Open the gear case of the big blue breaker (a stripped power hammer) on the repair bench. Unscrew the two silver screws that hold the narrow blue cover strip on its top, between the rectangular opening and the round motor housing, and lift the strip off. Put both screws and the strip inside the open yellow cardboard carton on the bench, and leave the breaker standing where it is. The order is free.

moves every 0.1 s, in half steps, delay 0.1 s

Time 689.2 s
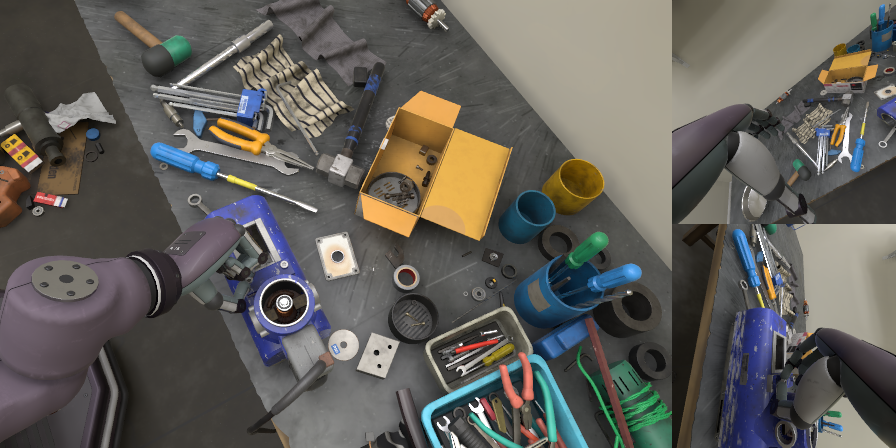C565 R484647295557582490519499598000t517532619i517551621m506538566r491536558l477535552e391561214 L428589372500600500413500451114t515524637i521391641m504391640r487390636l472389618e317557338

Rt499493501i499507501m500499503r500499503l500499503
Rt499492502i499508502m500499507r500498506l500498505
Rt499493503i498508503m500499507r500498506l500498505
Rt499496503i498508504m500500507r500499506l500499506
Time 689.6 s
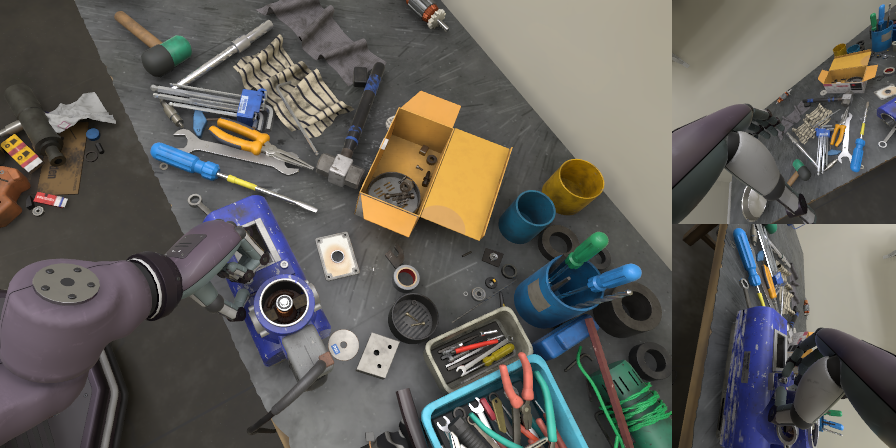C565 R484647294557582490519499598008t516523621i517556620m506537572r491534563l477533556e391561214 L428589371500600500413500452114t515524637i521391641m504391640r487390636l472389618e317557338

R501500503500516500500t500500502i499505504m500498508r500498507l501498506
R501500503500544500500t500502499i499501502m500499505r500498505
R502500504500570500500t500505498i500497500m500499500r500499499l500500499
R501502503500586500500t501507497i501495499m500500496l500500497
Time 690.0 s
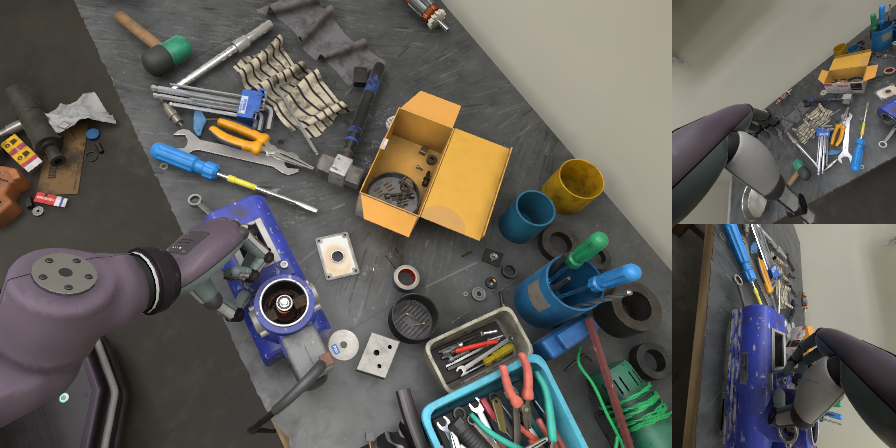C565 R485647294555582484531498595009t516523622i516558621m507535579r491532570l478531562e391560215 L428589372500600500413500451114t515524637i521391641m504391640r487390636l472389618e317557338

R496502502500576500500m500500496r500500496
R494500503498552499500i500497500m500500496r500501496l500501497
Rm500500496l500501497
Rt501502500i500499501m500500496r500501497l500501497
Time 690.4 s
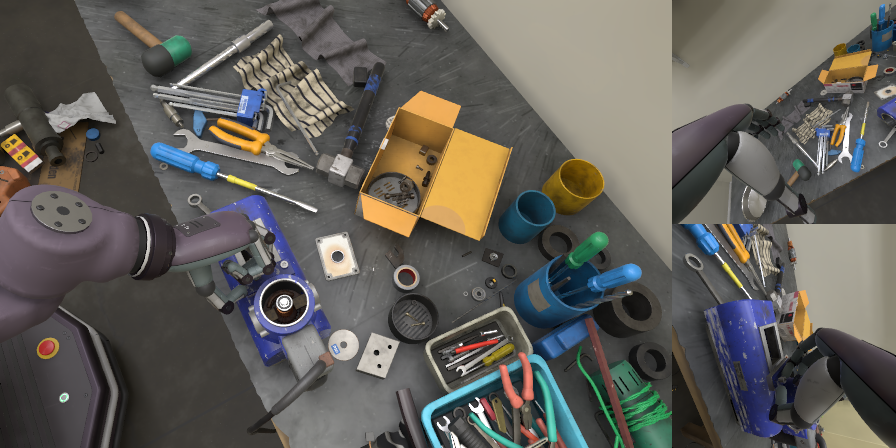C565 R484647293545582465564498577002t516528620i517554620m507535573r491533564l478532558e392560224 L428589372500600500413500451114t515524637i521391641m504391640r487390636l472389618e317557338

Ri500498501m500501497r500501497l500501498
Rt500501501r500501498
R498502499t500502500i500497500m500501500r500501500
Rm500500501
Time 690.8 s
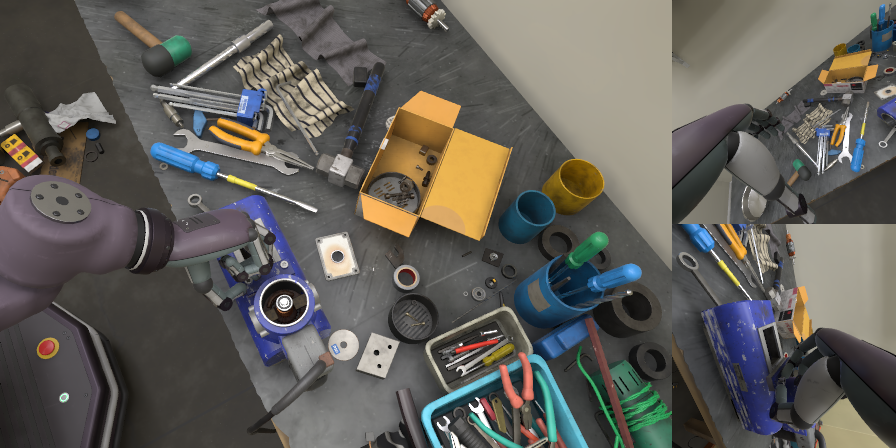C565 R484647293544582463566499575001t516529621i517554621m507536569r491534561l478534555e393561225 L428589372500600500413500451114t515524637i521391641m504391640r487390636l472389618e317557338

hold
Ri501497499m500500501
Rl500500501
R498500499
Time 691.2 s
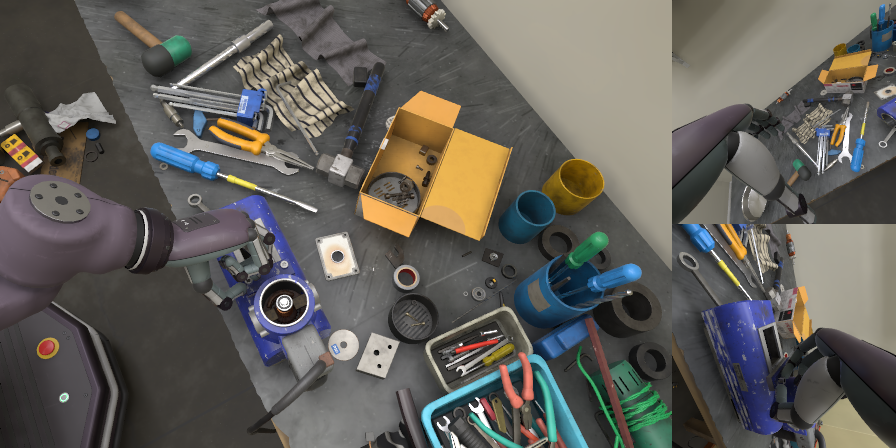C565 R484647293544582463566499575001t516529621i517554621m507536570r491535562l478534555e393561225 L428589372500600500413500451114t515524637i521391641m504391640r487390636l472389618e317557338

R498498499
R498494499
R498490499
Rt500502500i500496499
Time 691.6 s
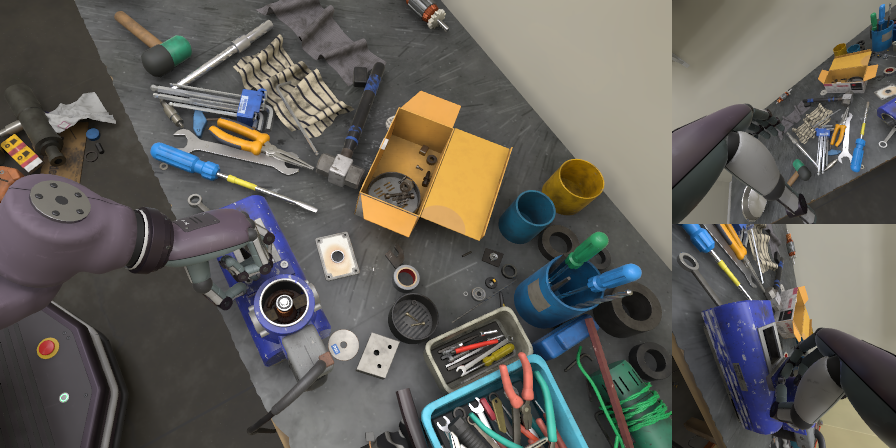C565 R484646293544582463566499575000t516530621i517553622m507536571r491535562l478534556e392560225 L428589372500600500413500451114t515524637i521391641m504391640r487390636l472389618e317557338

Rt501503500i500496499m500500499r500500499l500500499
Rt501504499i501495498m500501498l499501498
Rt501504499i501494498m500501497r500501498
Rt500504499m500501497r500501498l500501498
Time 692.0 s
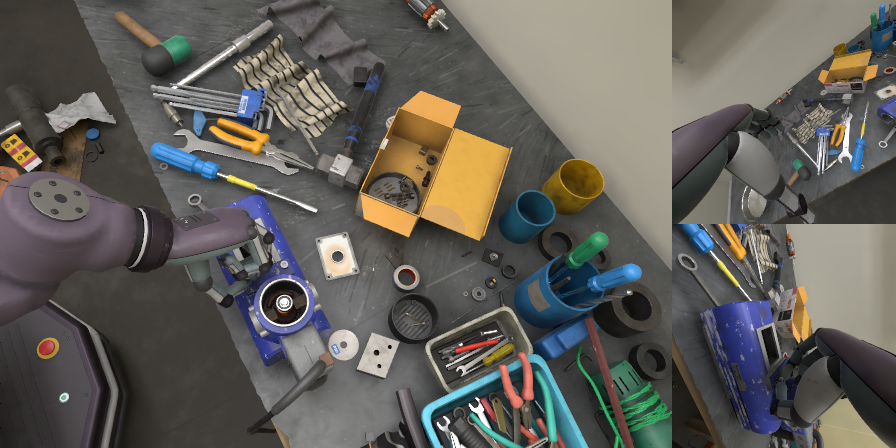C565 R484646293544582463566499575000t517532621i517552622m507537569r491535561l477534555e392560225 L428589372500600500413500451114t515524637i521391641m504391640r487390636l472389618e317557338

Rt500502499i500496499r500501498l500501498
R498496499t500501499i500498499m500500501l500500499
R499494497m500499502r500499501l500499501
R499490497t500501500m500499503r500499502l500499502
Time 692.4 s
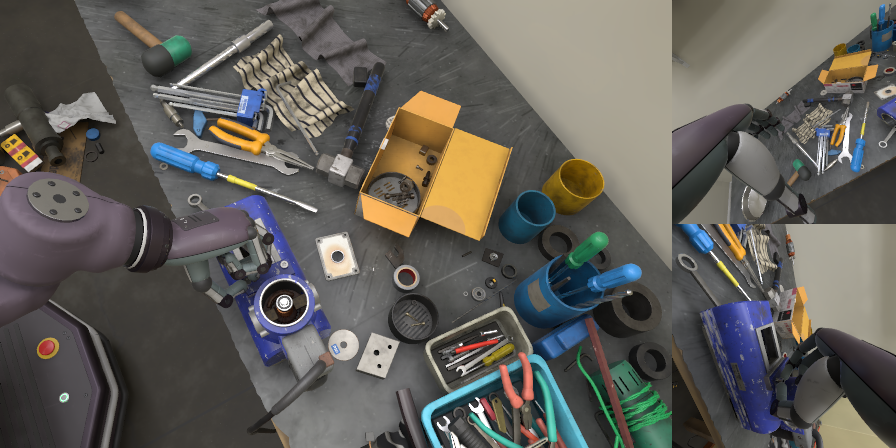C565 R484646293544582463566499575000t517531621i517552622m507537568r491536559l477535553e392560225 L428589372500600500413500451114t515524637i521391641m504391640r487390636l472389618e317557338

R499488497r500499502l500499502
R499484497t500502500i500497499r500500502
R498482499m500500501
R498484499r500500501
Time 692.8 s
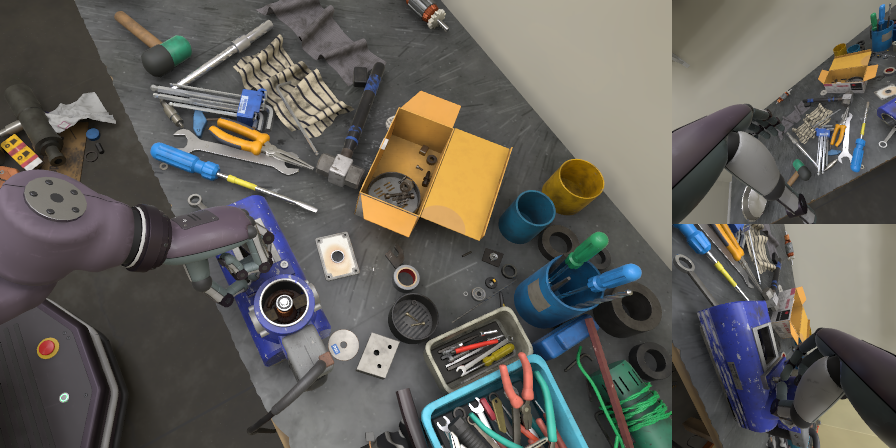C565 R484644293544582463566499575000t517533621i517551622m507536570r491535562l477534555e391560224 L428589372500600500413500451114t515524637i521391641m504391640r487390636l472389618e317557338

R498488499
Rt500501500i500497499
Rt500502500m500500499r500500499
Rt500503501i500496501m500499510r500497508l501498508
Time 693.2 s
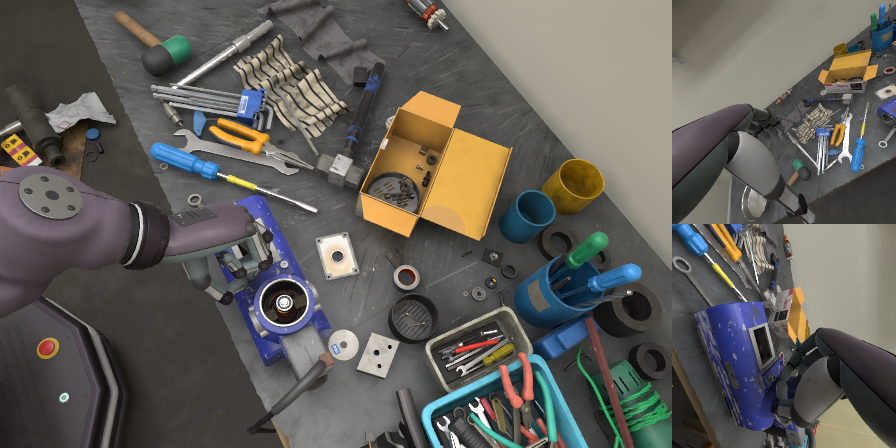C565 R484642293544582463566499575000t517534621i517549622m507536570r491535562l477534555e391560224 L428589372500600500413500451114t515524637i521391641m504391640r487390636l472389618e317557338

Rt501503501
Rt500493501i499508501m500500504r500499507
Rt499490500i499512500m500501502
hold
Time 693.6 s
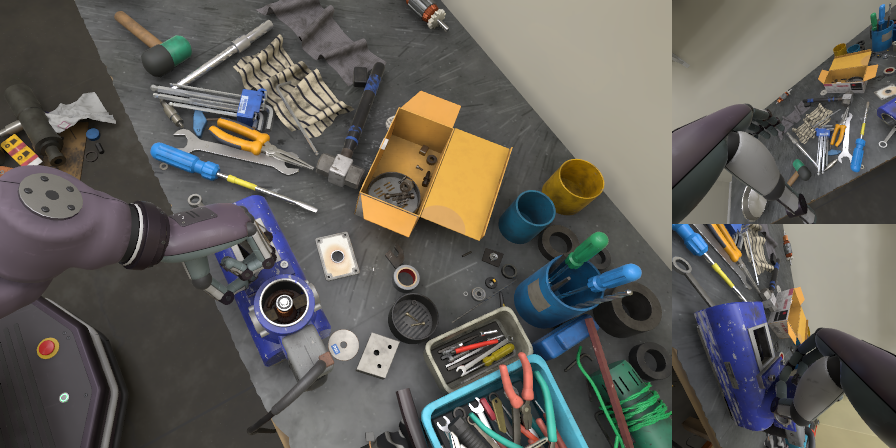C565 R484642293544582463566499575001t517529622i517555623m507535578r491532570l478532563e391560224 L428589372500600500413500451114t515524637i521391641m504391640r487390636l472389618e317557338

Ri499504500
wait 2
R498500499
R498506503499498502500
R499514506
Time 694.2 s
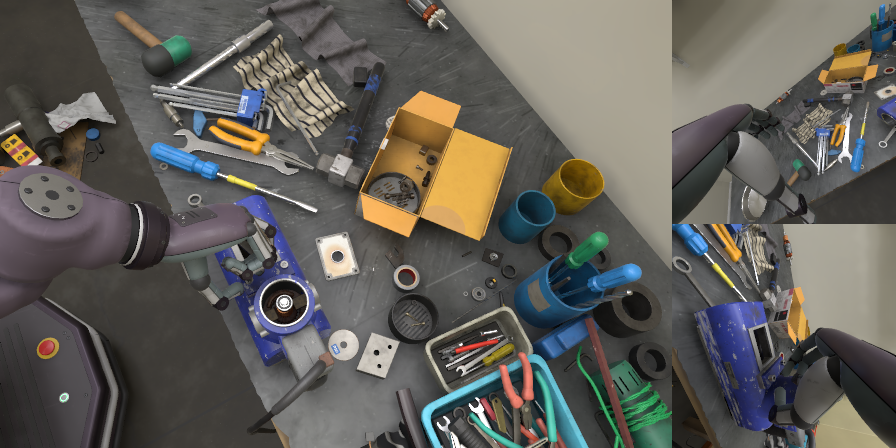C565 R484643293544582463566499575007t516525622i516559623m507535580r491532570l478532563e391560224 L428589372500600500413500451114t515524637i521391641m504391640r487390636l472389618e317557338

R499518506498498503500
R498518503
R498514499
R498512499
